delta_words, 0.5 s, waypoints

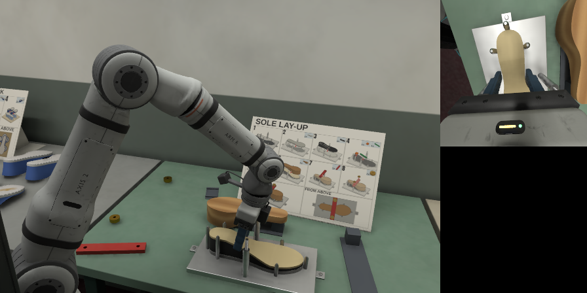R 66 563 760, -19 98 7, 35 0 94, 53. Base. Camera 631, 1 38 93, 100 -2 0

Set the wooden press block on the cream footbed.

R up 16 tipleft 1 open 3 B500500500
